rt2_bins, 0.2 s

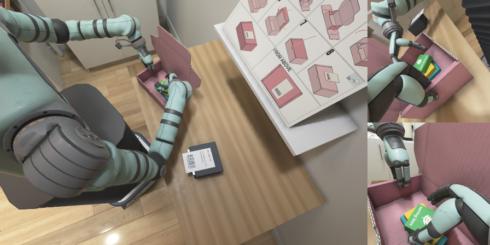R 428 -10 802, -26 52 -81, 89 46 0, 72, tips 12 -3 104, 18 81 105, 3 82 105. L 430 109 799, 0 0 -100, 1 100 0, 4, tips 12 -31 104, 15 -47 105, 5 -48 104. Base. Camera 147 -422 1506, 27 27 -92, 72 -70 1

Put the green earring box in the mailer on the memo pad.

0 127 123 159 125 120 139 65 128 135 128 128 121 128 128 122 128 128 128 128 128 128 128 255 125 150 138 128 114 134 127 121 131 128 128 128
